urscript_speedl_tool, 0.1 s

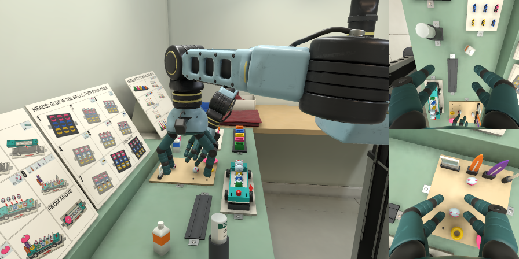R -15 383 948, -47 88 -6, -12 0 99, 36, tips 18 -26 131, 19 26 131, -19 26 131, -19 -26 131. L -17 249 566, 0 100 0, -99 0 14, 69, tips 19 43 131, 19 -43 131, -19 -43 131, -19 43 131. Base. Camera 450, 0 28 96, 100 1 0

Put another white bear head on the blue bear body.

speedl(in_tool([0.007, -0.001, -0.001, 0.01, -0.05, 0.05]), a=5) # right
rq_move(173) # right
set_thumb([0.000, 0.000, 0.000]) # right
set_index([0.000, 0.000, 0.000]) # right
set_middle([0.000, 0.000, 0.000]) # right
set_ring([0.000, 0.000, 0.000]) # right
speedl(in_tool([0.000, 0.000, 0.000, 0.00, 0.00, 0.00]), a=5) # left
rq_move(96) # left
set_thumb([0.000, 0.000, 0.000]) # left
set_index([0.000, 0.000, 0.000]) # left
set_middle([0.000, 0.000, 0.000]) # left
set_ring([0.000, 0.000, 0.000]) # left
set_base([0.000, 0.000, 0.00])
